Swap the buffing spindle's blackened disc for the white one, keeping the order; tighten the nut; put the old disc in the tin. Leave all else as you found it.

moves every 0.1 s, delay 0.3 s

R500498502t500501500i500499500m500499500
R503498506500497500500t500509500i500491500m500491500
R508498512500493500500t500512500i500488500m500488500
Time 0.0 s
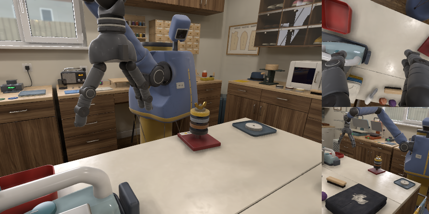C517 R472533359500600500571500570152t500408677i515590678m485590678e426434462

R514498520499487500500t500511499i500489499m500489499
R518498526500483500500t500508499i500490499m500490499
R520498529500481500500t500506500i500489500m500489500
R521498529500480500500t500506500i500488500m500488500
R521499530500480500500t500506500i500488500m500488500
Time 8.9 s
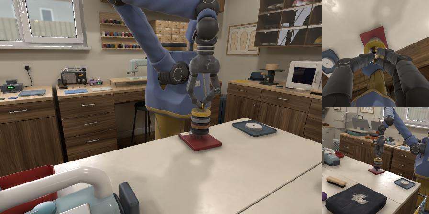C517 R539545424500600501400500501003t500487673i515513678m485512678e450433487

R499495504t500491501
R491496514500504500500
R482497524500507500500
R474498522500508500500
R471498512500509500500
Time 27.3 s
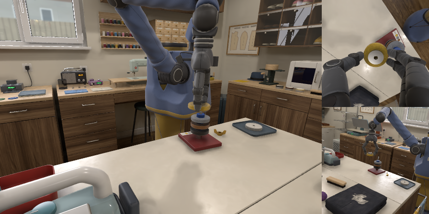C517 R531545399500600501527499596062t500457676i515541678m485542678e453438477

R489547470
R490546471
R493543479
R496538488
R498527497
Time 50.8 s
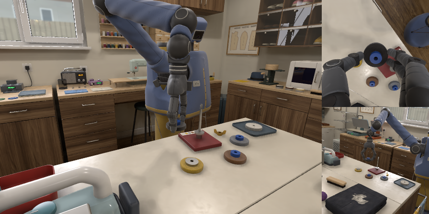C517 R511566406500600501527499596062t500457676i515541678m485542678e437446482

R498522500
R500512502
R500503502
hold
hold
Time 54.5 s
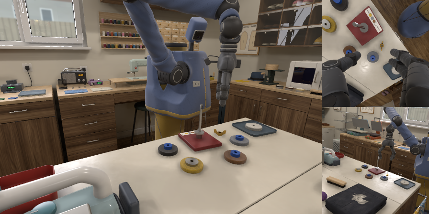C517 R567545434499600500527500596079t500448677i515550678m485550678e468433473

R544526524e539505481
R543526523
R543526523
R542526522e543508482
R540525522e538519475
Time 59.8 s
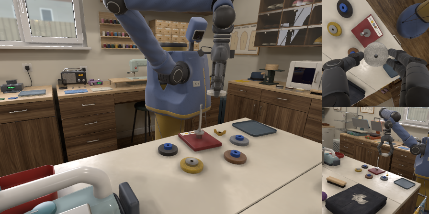C517 R550535428501600501527499596063t500458676i515543678m485543678e450442475

R489503496e501488514
R496500499e501495505
Re499500500
hold
hold
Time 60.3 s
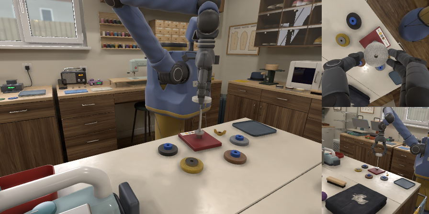C517 R539539423500600500527500596063t500458676i515543678m485543678e448434485

R500499501
R500501501
R501503501
R500505501
R500505501
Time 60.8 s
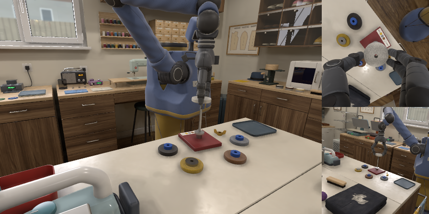C517 R539540423500600500527500596063t500458676i515543678m485543678e449434485

R500505501
hold
R500500502
R500499502
hold
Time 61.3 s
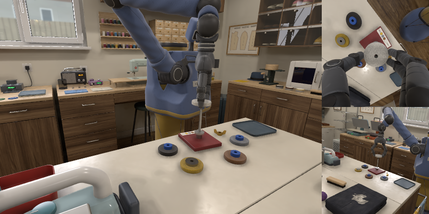C517 R539543423500600500527500596063t500458676i515543678m485543678e448436484

hold
R500500502
R500502502
R500505501
R500508501
R500508502
R500507502
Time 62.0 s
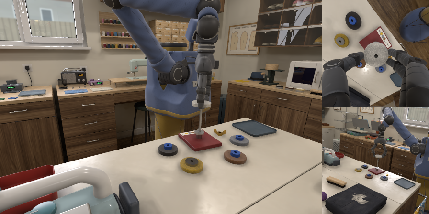C517 R539544423500600500527500596063t500458676i515543678m485543678e448437483

R500504501
hold
hold
R501500502497500501500
R501500503495500501500
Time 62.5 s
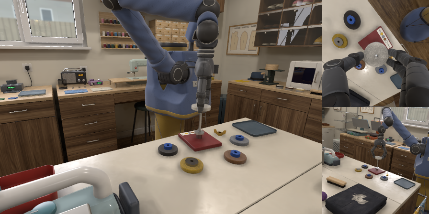C517 R539547423500600500527500596062t500458676i515543678m485543677e448438481

R500500501501500499500
R499500499508500497500
R499500499505500498500
R500498502498500501500
hold
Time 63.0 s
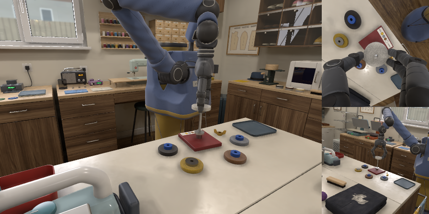C517 R539548423501600502527498596062t500458676i515542678m485543678e447439481

hold
R500499501499500500500
hold
R500498502
hold
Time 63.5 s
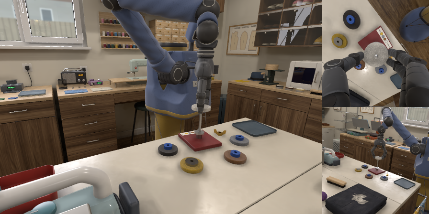C517 R539548423500600500527500596062t500458676i515543678m485543678e447439481

R500499502
R500502501
R500507501
R500513502
R500524502
R500534501
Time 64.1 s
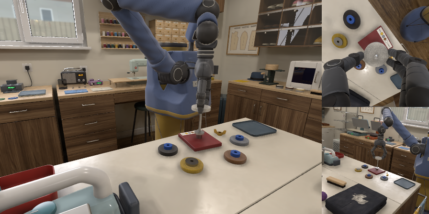C517 R539549423500600500527500596062t500458676i515543678m485543678e447439481

R500538501
R500536502
R500526502
R500516502
R500506501
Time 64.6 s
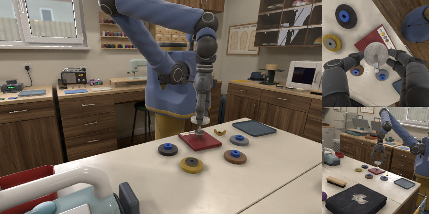C517 R540565423500600500527500596062t500458676i515543678m485543678e446447473

hold
hold
hold
hold
R500499501t500504500i500496500m500496500
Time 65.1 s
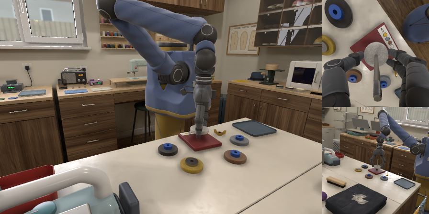C517 R540571423500600500527500596063t500458677i515543678m485543678e446449471

Rt500499500i500499500m500499500
R500499502t500499500i500501500m500501500
R500499502t500498500i500503500m500503500
Rt500497500i500504500m500504500
Rt500496500i500504500m500504500
hold
R500497501t500497500i500501500m500501500
R500490501
R500480501
R501465502
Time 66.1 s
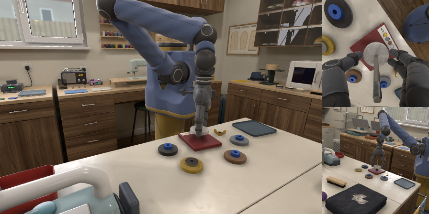C517 R539571423500600500527500596073t500452677i515548678m485548678e446449471

R501452502
R501444502
R499443501
R494450497
R486459493
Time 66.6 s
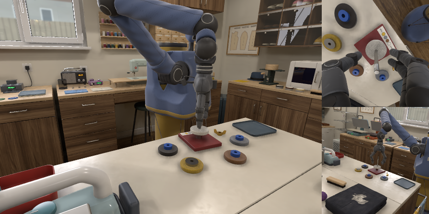C517 R540553423501600500527500596074t500451677i515548678m485548678e446441479

R478472488
R473485485501500500500
R472507484
R474527486
R474540486
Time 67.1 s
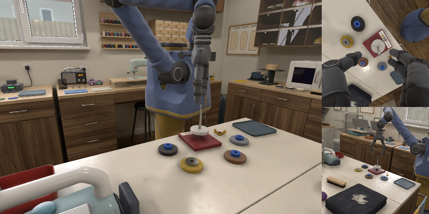C517 R531535418501600500527499596074t500451677i515548678m485548678e445434488

R473544486e486521488
R473545486e495509494
R473544486e496508494
R475541487
R477537488
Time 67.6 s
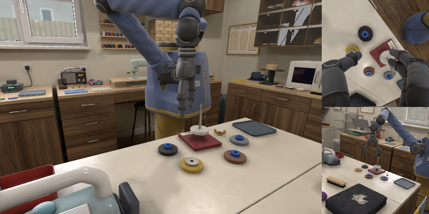C517 R519552410501600502527498596074t500451677i515548678m485548678e439443484

R483527491
R489516496
R496505500
R499500502
R500498501
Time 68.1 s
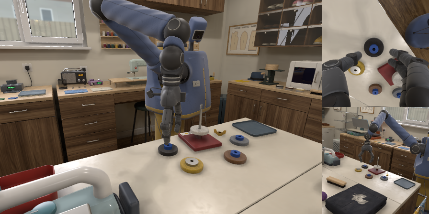C517 R507572403501600501527499596074t500451677i515548678m485548678e435450480

hold
hold
hold
R500500502t500508500i500492500m500492500
R500502501t500512500i500488500m500488500
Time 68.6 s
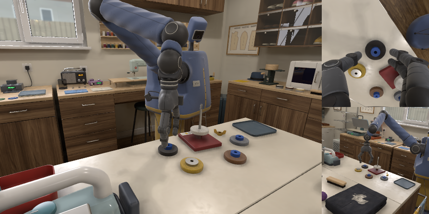C517 R507572403501600501527499596074t500451677i515548678m485548678e434450480

R500503501t500512500i500488500m500488500
R500503501t500512500i500488500m500488500
R500504501t500503500i500498500m500499500
R500504501t500506498i500496499m500496499
R500505501t500501500i500499500m500500501
R501506501t500504500i500497500m500496500
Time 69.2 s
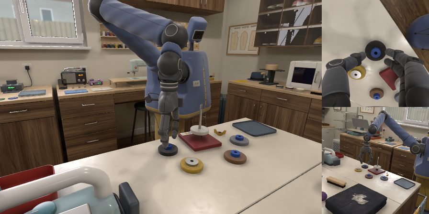C517 R507575403500600501527499596044t500467677i515533678m485533678e434451479

R501506502t500501501m500498501
R500504502t500502500m500498500
R500502501t500506498i500495499m500495499
R500501501t500499500i500498500m500498500
R500501501t500498501m500499500
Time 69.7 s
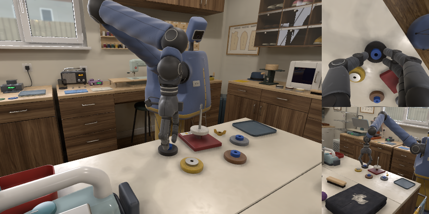C517 R507578403500600501527499596039t500470677i515531678m485531678e434453478

R500501501t500497501i500501501
hold
hold
Rt500504500i500496500m500496500
Rt500505500i500495500m500495500
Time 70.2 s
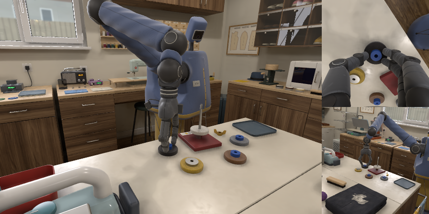C517 R507579403500600501527499596036t500470676i515529678m485529678e434454477

Ri500494500m500495500
R500499502t500505500i500495500m500495500
Rt500505500i500495500m500495500
Rt500505500i500495500m500495500
Rt500499500i500498500m500499500
Rt500503499i500497499m500498499
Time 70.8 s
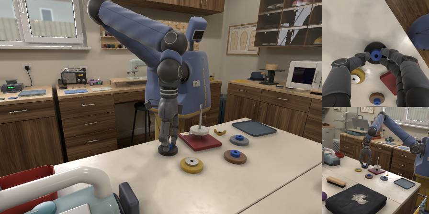C517 R507579403500600500527500596023t500476677i515522678m485522678e434454477

Rt500507497i500495498m500495498
Rt500510497i500494498m500494498
Ri500494498
R500498501m500494498
R500495501i500493498
R500489501
R501481502
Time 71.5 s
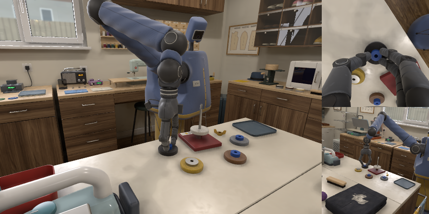C517 R507579403500600501527499596020t500478676i515520678m485521678e434454477

R507468506
R513458510
R520453513
R525454516e517476511
R527455517
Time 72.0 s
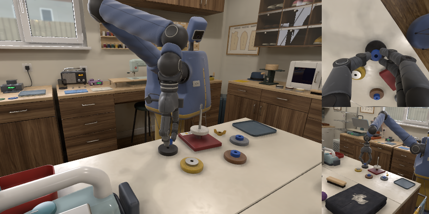C517 R509568404501600500527500596020t500478676i515520678m485521678e435448482

R527455518
R527455518
R527456518
R526464517
R525475516
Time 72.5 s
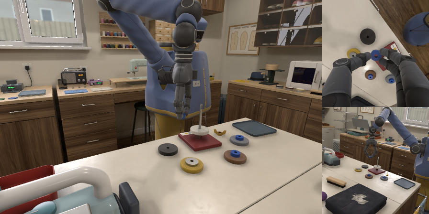C517 R521547412500600500527500596020t500478676i515520678m485521678e443435489

R525494516
R525510516
R519515513
R513510509
R506504506
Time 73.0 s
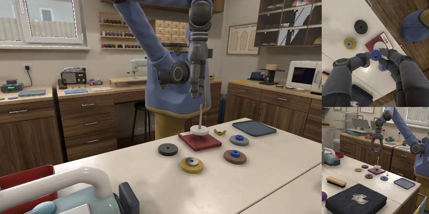C517 R536536421500600500527500596020t500478676i515520678m485521678e450430490

hold
hold
hold
R500500501
R500502501
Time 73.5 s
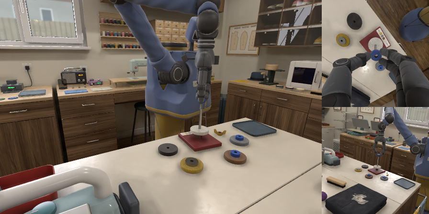C517 R539539423500600501527499596020t500478676i515520678m485521678e450431488

R500504501
R500504501
R500504502
R500504502
hold
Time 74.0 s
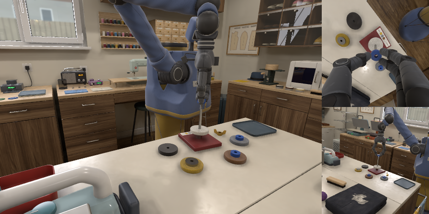C517 R539541423500600501527499596020t500478676i515520678m485521678e450432487

hold
hold
R500501502
R500504502
R500506501
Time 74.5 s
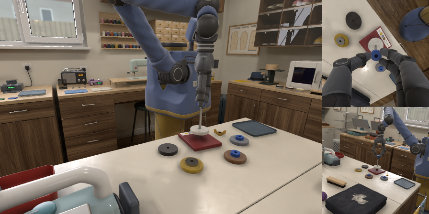C517 R539543423501600501527499596020t500478676i515520678m485521678e450432487

R500507501
R501508502
R500507502
hold
hold
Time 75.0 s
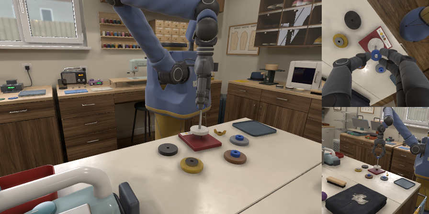C517 R539547423500600501527499596020t500478676i515520678m485521678e449434485

hold
R500500501
R500502501
R500505501
R500509502
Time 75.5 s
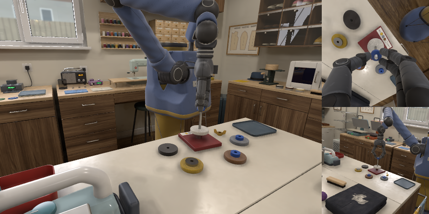C517 R539548423501600501527499596020t500478676i515520678m485521678e449435484

R500519502
R500529502
R500534501
R500531501
R500523502
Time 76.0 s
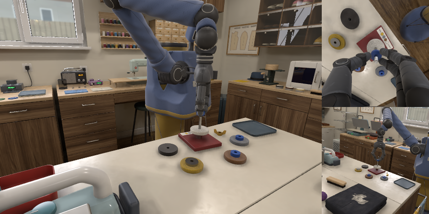C517 R539559423500600501527499596020t500478676i515520678m485521678e448439480

R500513502
R500505502
hold
hold
hold
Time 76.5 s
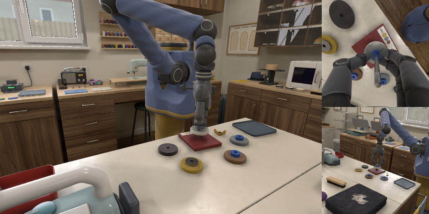C517 R539568423501600501527499596020t500478676i515520678m485521678e448444475

Rt500504499i500496499m500497499
R500499501t500500499i500499500m500499500
Rt500499500i500502500m500502500
Rt500498500i500503500m500503500
Rt500496500i500504500m500504500
Rt500492500i500509500m500508500
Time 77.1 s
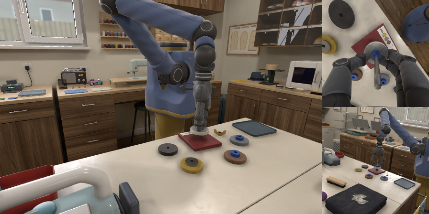C517 R539568423501600501527499596023t500476676i515522679m485522678e448444475

Rt500484500i500516500m500515500
R501497502t500479500i500521500m500521500
R501491502t500481500i500520500m500520500
R500481502t500488500i500513499
R500466501
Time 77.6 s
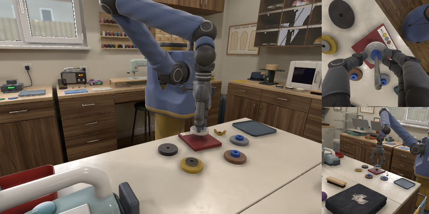C517 R539568423501600501527499596055t500460677i515538679m485537678e448444475

R500454502
R500449502i500501500
R501454500e510478520
R505470495e515484509
R511488488500500501500e518493495
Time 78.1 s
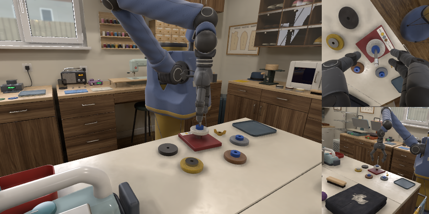C517 R539548423501600500527499596079t500448677i515550678m485550678e448436483

R517510479e522503479
R523525473e521517463
R526532470e520527454
R526534469499500500500e523525457
R527534468
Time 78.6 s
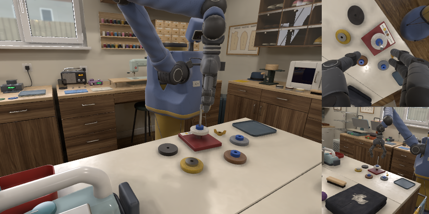C517 R546548415500600501527499596079t500448677i515551678m485550678e458434478

R527533469
R526531471
R522527474
R516519481
R510511489
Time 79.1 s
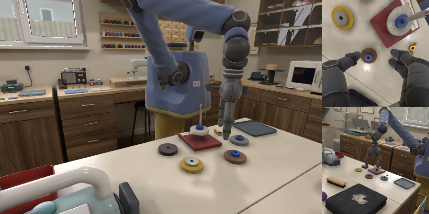C517 R560566398499600501527499596080t500448677i515551678m485550678e475442460

R504504496
hold
hold
hold
R500505501
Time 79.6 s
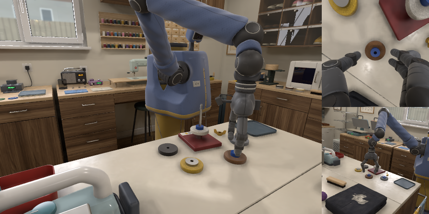C517 R565572392500600500527500596080t500448677i515551678m485550678e482445456

R500511501
R500519500
R501521500
R500517501
R500510502
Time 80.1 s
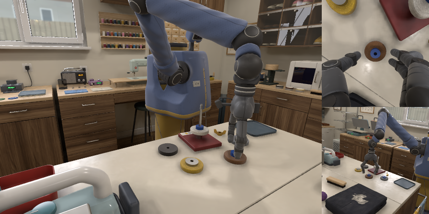C517 R565577392500600500527500596080t500448677i515551678m485550678e482447454

hold
hold
hold
hold
Rt500504500i500496500m500496500
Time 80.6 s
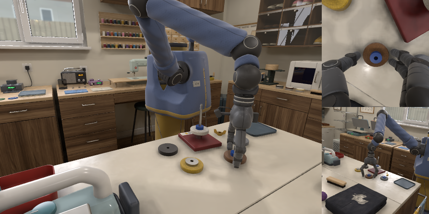C517 R565582392500600500527500596080t500448677i515551678m485550678e482450452

Rt500505500i500495500m500495500
Rt500505500i500495500m500495500
Rt500505500i500495500m500495500
Rt500505500i500495500m500495500
Rt500500499i500495500m500500499
Rt500502500i500499500m500499500
Rt500506499i500497499m500496499
Rt500511498i500495499m500493499
Rt500511498i500493499m500492499
R500497502i500492499m500491499
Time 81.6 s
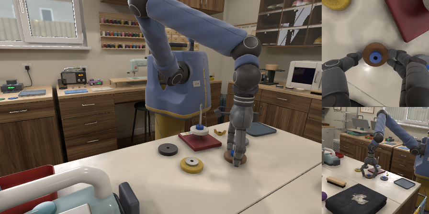C517 R565583391500600500527500596067t500455676i515544678m485544678e482450452

R500490502t500510499
R499480502i500492499m500491499
R495466507
R490455514
R485450521
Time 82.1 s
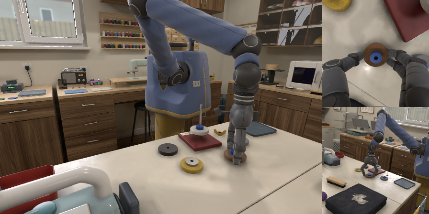C517 R565578392500600500527500596063t500457676i515542678m485543678e481448453

R481450525
R480451527500500500500
R480452527
R480452527
R480453527
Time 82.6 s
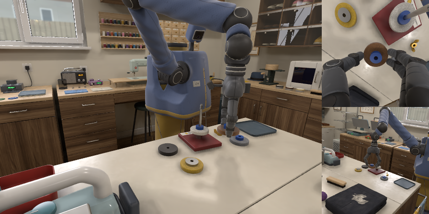C517 R556553403501600499527501596062t500457676i515542678m485543678e469438467

R481459526
R481470525
R480490526
R480508527
R483514521
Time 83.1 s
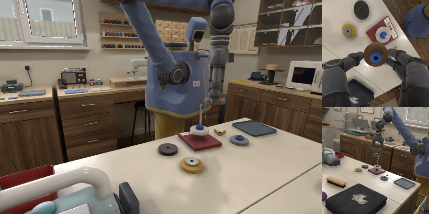C517 R547534414501600499527501596062t500457676i515542678m485542678e457431482

R489511514
R496505508
hold
hold
hold
